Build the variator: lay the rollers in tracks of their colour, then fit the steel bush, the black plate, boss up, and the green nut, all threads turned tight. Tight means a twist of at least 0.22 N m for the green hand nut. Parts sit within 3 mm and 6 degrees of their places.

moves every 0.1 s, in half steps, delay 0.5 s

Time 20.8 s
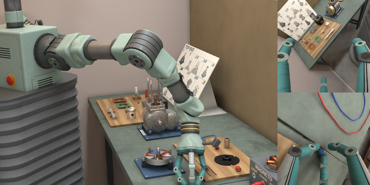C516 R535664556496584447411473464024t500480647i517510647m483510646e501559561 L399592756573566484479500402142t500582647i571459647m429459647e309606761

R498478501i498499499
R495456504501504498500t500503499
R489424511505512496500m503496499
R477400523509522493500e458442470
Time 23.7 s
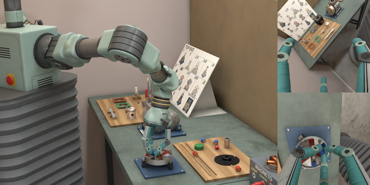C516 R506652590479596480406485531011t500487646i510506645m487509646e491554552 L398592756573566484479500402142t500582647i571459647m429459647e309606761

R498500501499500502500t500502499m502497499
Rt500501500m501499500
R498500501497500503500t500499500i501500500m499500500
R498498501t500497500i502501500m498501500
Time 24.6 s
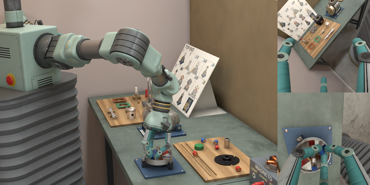C516 R506655590478595479406485531011t500487646i510506645m486509646e492556552 L398592756573566484479500402142t500582647i571459647m429459647e309606761

R542448488502550464500i503502502
R569470481505568451500i502501501m499500500e450502464
R595484475508578448500i502501501
R612490471514582446500m499500501
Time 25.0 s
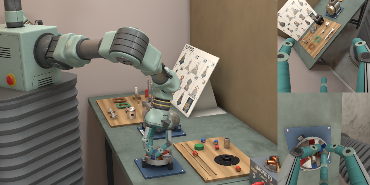C516 R506651590478595479406485531015t500484646i511506645m485510646e491555552 L399592756573566484479499402142t500582647i571459647m429459647e309606761

R626494469518584447500
R632496467523586448500
R634496467527584449500e484554482
R634500467532584452500
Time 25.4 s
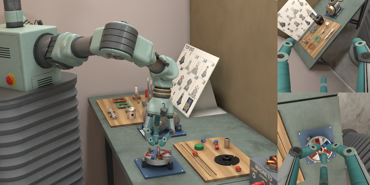C516 R512642589489598484413498549019t500482646i514508646m485509646e484551547 L398592756573566484479500402142t500582647i571459647m429459647e309606761

R634504467538582452500
R630514468543580455500
R620524470548578455500
R603534475549574459500
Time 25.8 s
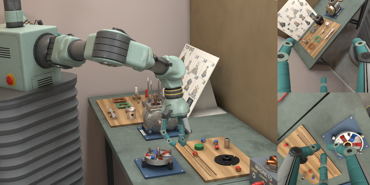C516 R531642584511599492444513582020t500482646i515509646m484509647e479555543 L398592756573566484479500402142t500582647i571459647m429459647e309606761

R582542481550566463500e491588498
R556546486540550472500e490584501
R533544493529534479500e492566502
R515532496e497540503
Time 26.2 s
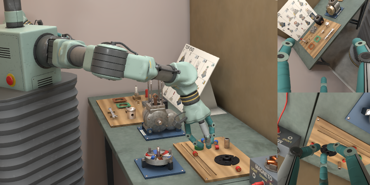C516 R553642580534594500488505599020t500482646i515509646m484509647e478565541 L398592756573566484479499402142t500582647i571459647m429459647e309606761

hold
R499504498503504497500
R498498501
hold
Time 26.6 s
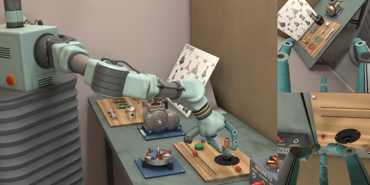C516 R568648576553584506523478595020t500482646i515509646m484509647e477578541 L399592756573566484479499402142t500582647i571459647m429459647e309606761

hold
R506510500t500497500i502501500m498501499
R515522500498500501500
R523534502
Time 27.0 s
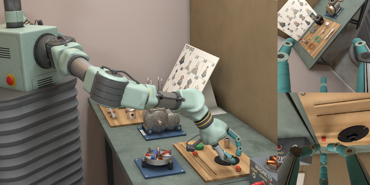C516 R571653576558581508529471591020t500482646i515509646m484509647e476583541 L399592756573566484479500402142t500582647i571459647m429459647e309606761

R528538503m499501500
R526534503500502500500
R519526503
hold
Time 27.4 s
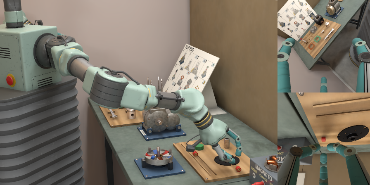C516 R571653576558581508529470591021t500482646i516509646m484509647e476583541 L398592756573566484479500402142t500582647i571459647m429459647e309606761

R504504501
hold
hold
hold
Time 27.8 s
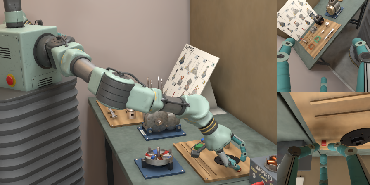C516 R575659576558581507529471591025t500479646i517510646m482510646e481585544 L399592756573566484479500402142t500582647i571459647m429459647e309606761

Rt500504500i496498500m503498500
hold
Ri496498500m503498500
Rt500504500i497498500m504498500
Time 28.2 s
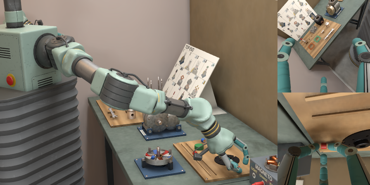C516 R576661577558581507530471591025t500479646i517510646m482510646e483586546 L399592756573566484479500402142t500582647i571459647m429459647e309606761

Rt500501500i498499499m501499500
Rt500503499i496497498m503498498
R496486499500498500500t500502499
R492468502t500503499i496497499m503498499
R481440505497492505500m502499500
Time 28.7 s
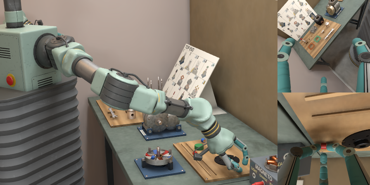C516 R576661577558581507530471591017t500483646i514508646m485509646e483586546 L399592756573566484479500402142t500582647i571459647m429459647e309606761

R462414513494484508500
R436404524489476513500
R410408536488468518500t500503499i498497498
R388426546489466520500e454446469
